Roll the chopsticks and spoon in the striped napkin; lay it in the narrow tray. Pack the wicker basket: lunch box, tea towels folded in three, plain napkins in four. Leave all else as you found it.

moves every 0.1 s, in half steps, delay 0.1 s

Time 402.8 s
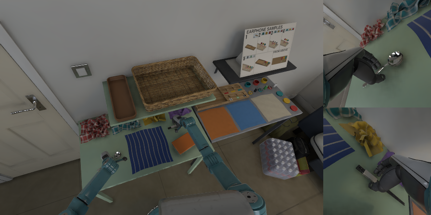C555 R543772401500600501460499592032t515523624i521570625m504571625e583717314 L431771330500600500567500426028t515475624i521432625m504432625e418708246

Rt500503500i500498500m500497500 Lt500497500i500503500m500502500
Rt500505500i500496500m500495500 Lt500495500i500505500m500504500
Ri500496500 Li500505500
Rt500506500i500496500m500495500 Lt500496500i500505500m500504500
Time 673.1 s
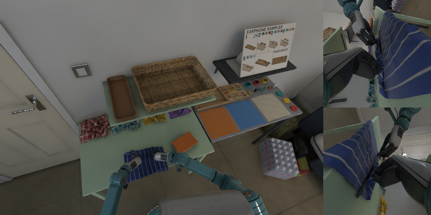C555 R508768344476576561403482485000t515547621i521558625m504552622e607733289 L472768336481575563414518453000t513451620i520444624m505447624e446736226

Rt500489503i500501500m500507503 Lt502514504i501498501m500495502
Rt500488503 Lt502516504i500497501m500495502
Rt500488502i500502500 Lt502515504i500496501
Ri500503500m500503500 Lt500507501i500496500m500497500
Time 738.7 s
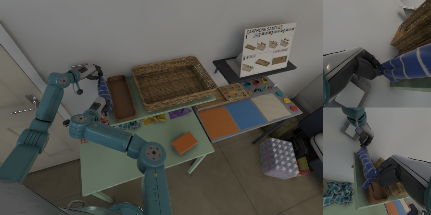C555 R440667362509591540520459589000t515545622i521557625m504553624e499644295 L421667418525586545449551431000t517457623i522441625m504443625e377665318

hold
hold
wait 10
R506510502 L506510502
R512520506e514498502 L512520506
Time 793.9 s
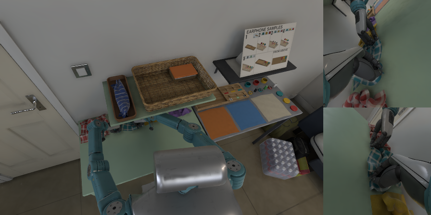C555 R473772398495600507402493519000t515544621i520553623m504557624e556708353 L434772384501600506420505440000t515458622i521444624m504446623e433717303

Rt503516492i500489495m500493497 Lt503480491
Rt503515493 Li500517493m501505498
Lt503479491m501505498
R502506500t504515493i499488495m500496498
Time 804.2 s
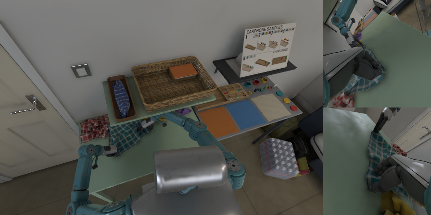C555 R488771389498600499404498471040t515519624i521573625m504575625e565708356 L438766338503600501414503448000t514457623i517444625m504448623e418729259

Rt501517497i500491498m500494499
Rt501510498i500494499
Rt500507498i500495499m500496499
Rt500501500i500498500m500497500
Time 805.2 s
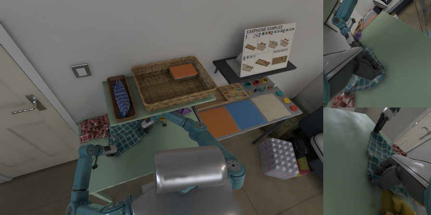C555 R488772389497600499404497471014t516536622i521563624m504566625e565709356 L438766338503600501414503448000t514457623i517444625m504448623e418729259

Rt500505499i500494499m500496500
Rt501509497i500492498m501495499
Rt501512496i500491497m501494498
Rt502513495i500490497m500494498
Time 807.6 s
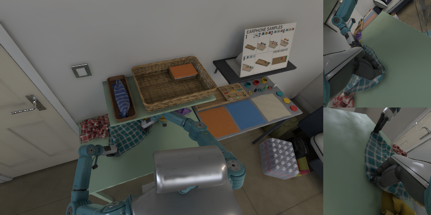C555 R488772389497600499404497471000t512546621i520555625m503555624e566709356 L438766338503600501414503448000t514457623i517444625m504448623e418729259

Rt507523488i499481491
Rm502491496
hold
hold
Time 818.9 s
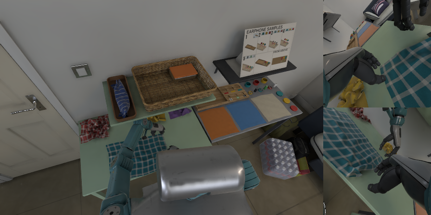C555 R534760336498600502451498587042t515518624i521576625m504575626e620723311 L509763377503600501404503471034t515478625i521429625m504429625e463707305

R490504496500512500500t500502500i500498500m500499500 L504504502500502500500t500501500i500499500
R484508494500518500500t500504500m500498500 L506504502e500490508
R480508492500522500500t500502500 L506506502500502500500m500499500e500488510
R478510491500526498500t500503500i500498500m500498500 L506508504500502500500e504490510
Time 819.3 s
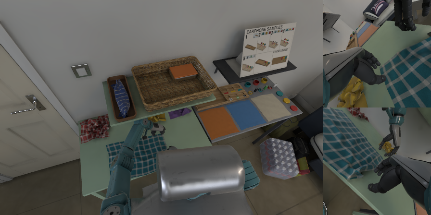C555 R532761335498600502458498591040t515520624i521574625m504574626e616726309 L510763377503600501404503472035t515478625i521428625m504428625e464706306

R478512491500526498500t500499500i500501500m500499500 L510508504t500501500i500499500e508490510
R480512492500524500500t499500500i500499500 L510508502500502500500e508490508
R480512494502520500500t499500500i500501500 L508508502m500499500e510492508
R484512494502516500500t500501500i500498500 L506508502500502500500e508492508
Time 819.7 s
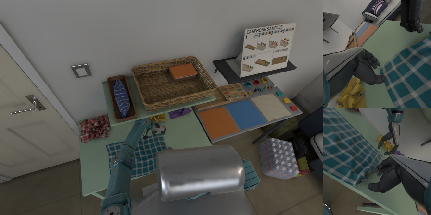C555 R528763334499600502476498597038t515521624i521574625m504573626e606731304 L511765378503600500404503473037t515479625i521427625m504427625e465703308

R488512496500510500500 L504510502e508492506
R494514498500506500500i500499500 L504512502e508494506
R496518498 L504514500e508496504
R498520498 L500516500e510496504
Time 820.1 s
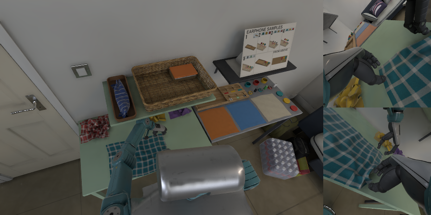C555 R525766333500600503484497599036t515521624i521572625m504573626e601733301 L512767378503600500404503474038t515479625i521427625m504426625e467702309

R498520498 L500516500e512494506
R500522500 L502518500e514494506
R500520500 L502516502e514494506
R498514500 L502512502e510494506
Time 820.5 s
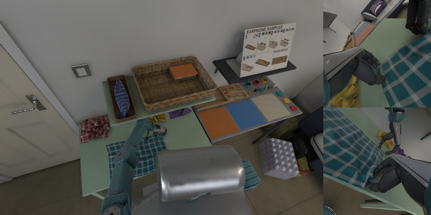C555 R524770333500600503484497599036t515521624i521572625m504573626e601733300 L513771378503600500404503474038t515479625i521427625m504426625e469700310

R498508500 L500508500e508496504
R500506500 Le506498502
Lt499500500
hold
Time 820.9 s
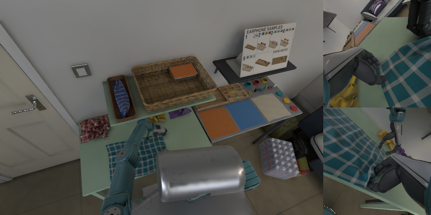C555 R524772333499600503484497599036t514522624i521572625m504573626e601733300 L513772378503600501404503474038t516480624i521427625m504426625e471699311

Rt501501500i500498500m500498500 Lt499498500i500502500m500502500
Rt501503500 L498508500t500494499
Rt502508499i500496499m500497499 Lt500489498i500506499m500503499
Rt502512498i500493499m500496499 Lt500485497i500508498m500504498
Lt501486497i500508498m500505499
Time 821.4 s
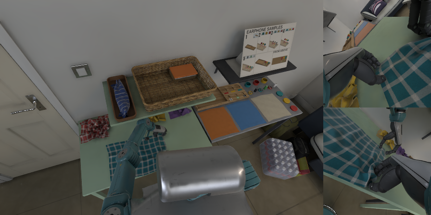C555 R524772332499600502484498599033t514523624i521570625m504571625e601733300 L513772379502600500404502474032t516476624i521430625m504428625e472699311

Rt502512497i500494499m500496499 Lt501489498i500507499m500505500
Rm500496499 L498504498t501492498i500506499m500504500
Rt500505499i500496499 L496502496t500495499m500503500e484502500
R500502500t500504500i500496500m500497500 L494502496i500503500m500503500
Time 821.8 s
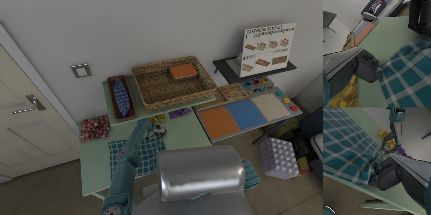C555 R524772333500600503485497599013t516536621i521563624m504566624e602733300 L513772379503600501404503474010t516462621i521439623m504435624e472699311

Rt500506499i500495499m500497500 L492502498t500500501
Rt500508498i499493499m500495500 L494502498t500499500i500502500m500502500
L494502498t500499500m500502500
Rt500505499i500495499m500496499 L494502498t500497499i500503499m500503500e490496502
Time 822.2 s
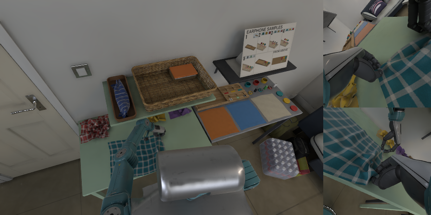C555 R524772333500600503484497599003t516542621i521558623m504562624e602733300 L512772378503600501404503474005t516460621i521442623m504438623e469699311

L494502498t500495499i500504499e488494502
Rt501505498i500494498m500497499 Lt501493498i500506499m500503500
Rm500498500 L496500498t501489496i499508498m500504499
Rt501508498i499492498m500498500 L494500498t501485494i499511496m500505498
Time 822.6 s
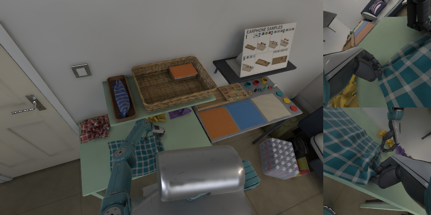C555 R524772333500600503484497599000t516543621i521558624m504558623e602733300 L511772378503600500404503474001t516458621i521443623m504441623e467698311

Rt501512495i499489496m500497499 L494502498t502485494i499512496m500505499
Rt502516493i499486495m500495498 Lt502483492i500514495m500505499
Rt502518492i500485494m500494498 L498502500t502481491i500516494m500505499
Rt503519491i500484494 L496502500t502479490i499517493m500505498
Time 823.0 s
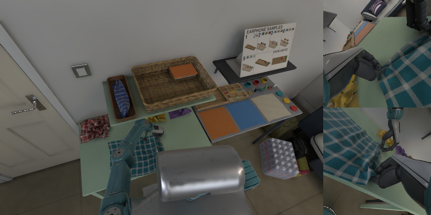C555 R524772333499600503484497599000t516543621i520557624m504555623e602733300 L510772377503600500404503474000t516457621i521443624m504445623e466699311

Rt503521490i499483493m501495498 Lt502478489m500505498
R500502500t502521489i498482492 Lt502478489i498518492
Rt503522489i499481492m500496499 Lm501505498
Rt504522489 Lt503477489i500519492
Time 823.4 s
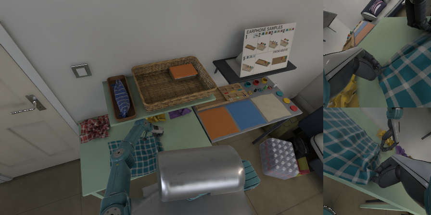C555 R524772333499600503484497599000t515544621i519558624m505551622e602733300 L509772377503600500404503474000t515456621i520443624m504447622e465699311

hold
Rt502522489i497480492m500497499 L498502500
Li500520492m500506498
Li500520491
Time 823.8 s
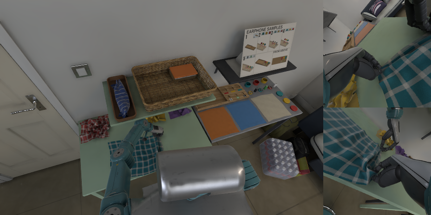C555 R524772333499600503485497599000t517547621i525558625m504548621e602733300 L509772377503600500404503474000t515456622i520443625m504447623e465699311

Rt503519490i492480491m501497499 Lt503476488
Li498520491m501506497
Ri491483492
Rm500495498
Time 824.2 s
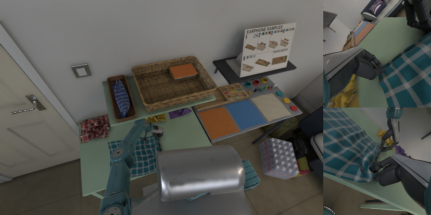C555 R524772333499600503485497599000t515553619i529553624m504550622e602733300 L509772377503600500404503474000t517456622i523444625m504450623e465699311

Ri492483492 Li500521491
Rt505515492i496480491
Ri496480491 Lt503475487
Lt503475487m500505498
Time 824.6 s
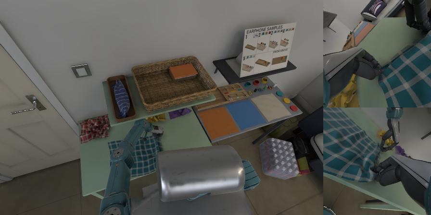C555 R524772333499600503485497599000t513554618i523556625m503551623e601733300 L509772377503600500404503474000t516456622i520444625m505450622e465699311

hold
hold
R500502498 Lt503474487i499521490
R508498500498496500500 L504498500e492494502
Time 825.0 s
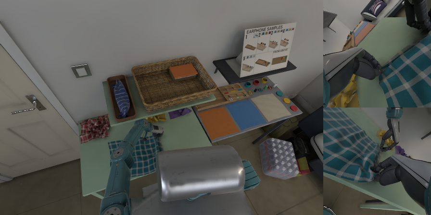C555 R524772333499600503485497599000t513554619i525555625m503551623e602733300 L509772377503600500404503474000t516456622i520444625m504450623e465699311

R516490500500494500500 L508490500500496500500e482492502
R524482503500492500500 L514482498500494500500i496521490
R530478503500490500500 L518476496500494498500m500505497
R532478505500490500500 L514478496500494498500
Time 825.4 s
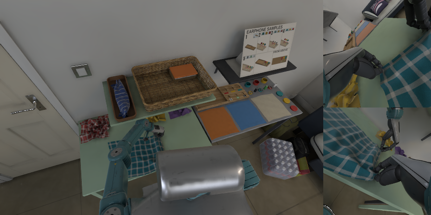C555 R528769333499600503480497598000t514554619i525555625m503550623e605732301 L511769377503600500404503471000t518455622i523444625m504450623e461698311

R534480507502488500500 L512480494502492500500
R536484507502484500500 L508484490500488500500
R538486509500480500500 L508486484500484498500
R542486511500476500500 L507488478500478498500
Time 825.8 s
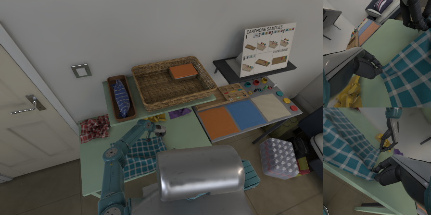C555 R536765334499600504470496595000t514554619i525555625m503550623e615728303 L514765375503600501407503464000t517455622i523444625m503450622e456697310

R546486515500472500500e575446532 L505490474500472500500
R548488515500468500500e581432536 L507490470500468500500
R550488515500464500500e581422534 L509490466500464498500
R552488515500462502500 L511490464500462498500
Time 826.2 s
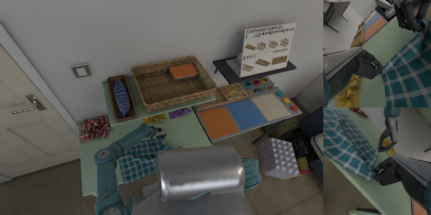C555 R546762337498600504450496586000t514554619i525555625m503550623e631717310 L515763369503600502416503445000t517455622i523444625m503450622e446695308

R550488515500462502500 L511490466500462498500
R548490515500464500500 L511492468500462498500
R544492515500466500500 L507492472500464498500e493528478
R540492513500470500500 L507494474500466500500e500526482
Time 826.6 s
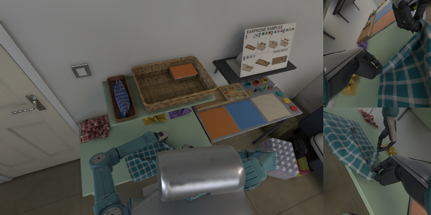C555 R556760340497600503428495570000t514554619i525555625m503550623e645698315 L517761362503600503434505425000t517455622i523444625m503450622e441699303

R534494511500474500500 L505494478500470500500
R526494509500480502500 L506496482500478500500
R518496506500486502500 L502498488500486500500
R510498504 L502500494500492500500
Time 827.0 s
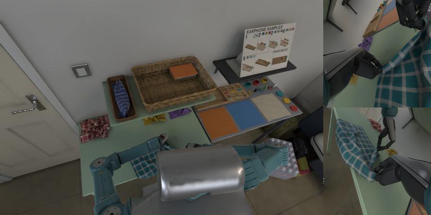C555 R563758342495600503417494556000t514554619i525555625m503550623e651685317 L519760358503600504450505414000t517455622i523444625m503450622e441704300

hold
hold
hold
hold
